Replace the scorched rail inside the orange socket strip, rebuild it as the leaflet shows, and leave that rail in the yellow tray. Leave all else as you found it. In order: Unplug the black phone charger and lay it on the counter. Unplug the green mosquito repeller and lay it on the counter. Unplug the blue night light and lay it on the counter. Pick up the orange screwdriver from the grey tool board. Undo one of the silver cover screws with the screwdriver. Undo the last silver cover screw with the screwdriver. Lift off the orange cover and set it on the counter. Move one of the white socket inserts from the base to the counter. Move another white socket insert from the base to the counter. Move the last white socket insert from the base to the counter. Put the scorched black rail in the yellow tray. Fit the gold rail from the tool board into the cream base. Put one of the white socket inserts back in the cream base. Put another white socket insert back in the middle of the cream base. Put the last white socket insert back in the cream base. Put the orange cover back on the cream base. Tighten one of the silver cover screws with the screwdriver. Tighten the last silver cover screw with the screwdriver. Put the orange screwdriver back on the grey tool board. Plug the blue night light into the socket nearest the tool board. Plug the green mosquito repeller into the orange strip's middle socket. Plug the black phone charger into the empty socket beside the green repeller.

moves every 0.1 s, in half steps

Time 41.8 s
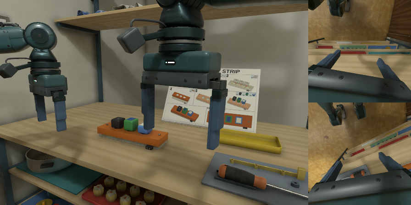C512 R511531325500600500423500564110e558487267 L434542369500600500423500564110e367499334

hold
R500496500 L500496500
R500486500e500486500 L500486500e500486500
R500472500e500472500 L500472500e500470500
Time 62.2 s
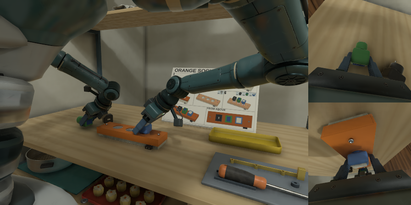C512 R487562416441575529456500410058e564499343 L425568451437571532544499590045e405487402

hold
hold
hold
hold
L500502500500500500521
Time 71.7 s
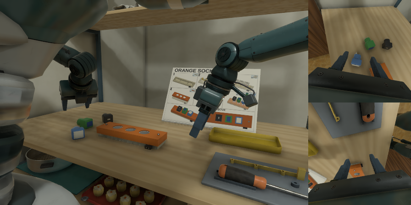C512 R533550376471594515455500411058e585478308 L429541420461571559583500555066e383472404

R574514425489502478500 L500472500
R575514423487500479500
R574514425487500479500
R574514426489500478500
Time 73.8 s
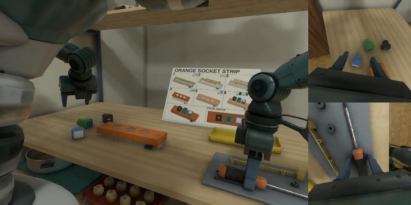C512 R557568350494600503453500412044e586473291 L428539420461571559583500555066e382470404

R500500500500500500460
R500500500500500500461
hold
R500496500 L504498500499500497500
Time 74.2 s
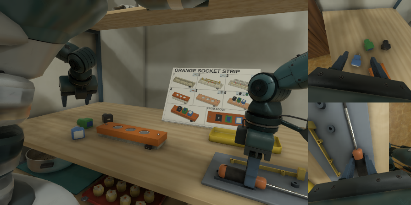C512 R557569350494600503453500412031e586473291 L429539420461571559583500555066e382470404

R500476500 L529490497492498482500
R500454500 L558478491484496465500
R499436502 L581468486475492451500
R496428505 L597462484467490443500
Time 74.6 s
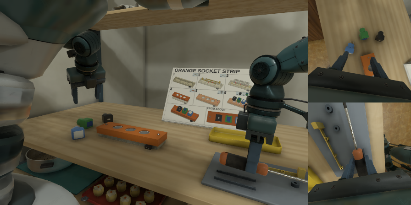C512 R557558351495600503453500412031e586470288 L442533417481587546579485560066e380469403

R489426515 L605458483463488442500
R478430528501500503500 L607454481462488441500
R457438547508500516500 L607454481458486444500
R442444563514498529500 L607452481456486445500e508516501
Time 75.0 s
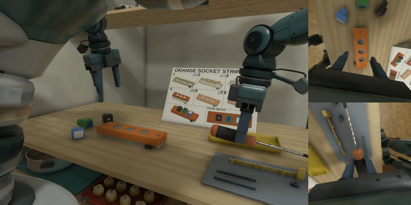C512 R550544358487599507453500412031e586469288 L465524413516597518563475573066e379471403

R433450574517498533500 L608450480450486447500e516520502
R429456579516498530500 L608448480449488451500e529530503
R428460581516498530500 L606446479446488452500e538538503
R429462579516498530500e501510556 L602446479447488456500e540538502
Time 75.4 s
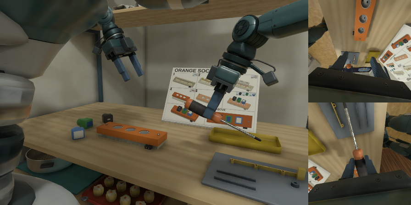C512 R535534375464592517454499411031e586472297 L487512409549586486548487586066e385476404

R429460579516498530500 L588452480451492462500e543534500
R429460579516500528500 L571462486460494471500
R429460579516500530500 L540478493476496484500
R431460578514500529500 L514492497
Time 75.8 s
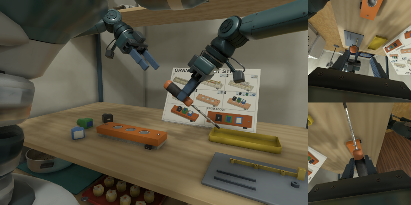C512 R520526392445579527455499411031e586475310 L500505406564571469544500590066e393482404

R440464566513500525500
R453472552511500520500
R474484531506500511500
R492494510503500503500
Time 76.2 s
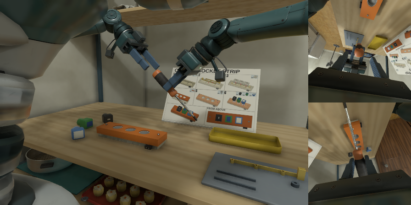C512 R511521401436571531456499410031e583478319 L499505406564571469544500590066e393482404

hold
hold
hold
hold
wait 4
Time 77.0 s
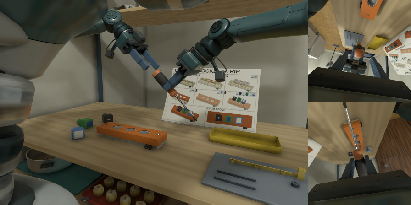C512 R511521401437571531456500410031e583478319 L499505406564571469544500590066e393482404

L509510495
L517520490
L523528486
L527530487
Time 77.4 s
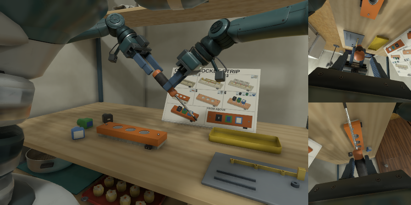C512 R511521401437571531456500410031e583478319 L503509404564571469544500590066e395484403

L528532485
L527530487
L525528487
L522524489
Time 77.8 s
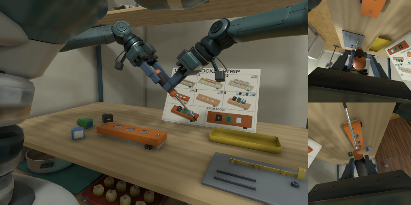C512 R511521401437571531456500410031e583478319 L509516401564571469544500590066e400487403

L513516495
hold
R500500500
L498498499500500500460
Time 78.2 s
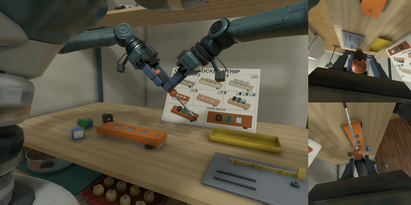C512 R511521401437571531456500410031e583478319 L510517401564571469544500590066e401488402

L500498500500500500460
L500500500500500500460
L500500500500500500460
L500500500500500500460
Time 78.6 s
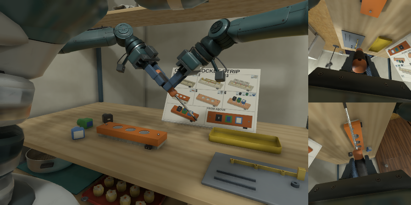C512 R511521401437571531456500410031e583478319 L510517401564571469544500590033e401488402

L500500500500500500465
hold
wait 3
R501500498500500500531
hold
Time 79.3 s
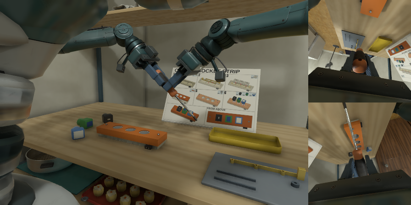C512 R511521401437571531455500410038e583478319 L510517401564571469544500590033e401488402

hold
hold
hold
hold
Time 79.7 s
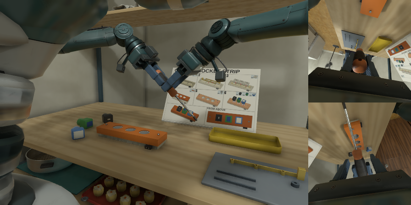C512 R511521401437571531455500410062e584478319 L510517401564571469544500590033e401488402

R508492497
R519478491
R532466485
R541462480
